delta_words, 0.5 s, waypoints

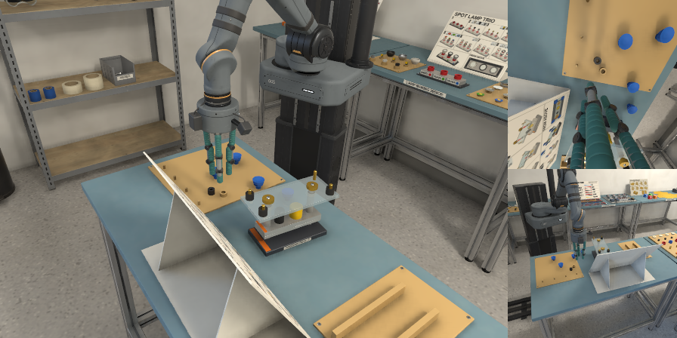R -78 567 875, 0 100 0, -2 0 100, 35. Base. Camera 678, 1 54 84, 100 -2 0

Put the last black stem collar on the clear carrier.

R left 36 down 65 away 57 ccw 9
